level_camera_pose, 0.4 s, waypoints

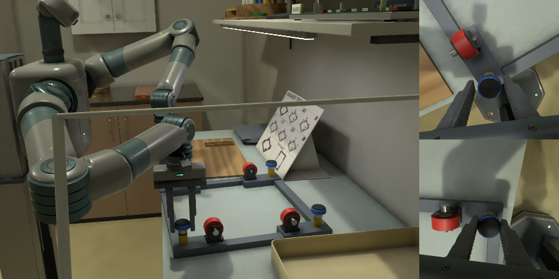R -85 519 940, 0 100 -1, -99 0 -11, 40. L -162 520 1313, 0 100 0, -20 0 -98, 54. Base. Camera 594, -1 29 96, 100 3 0
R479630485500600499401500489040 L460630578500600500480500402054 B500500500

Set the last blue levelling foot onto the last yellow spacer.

R479630485499600499435500576000
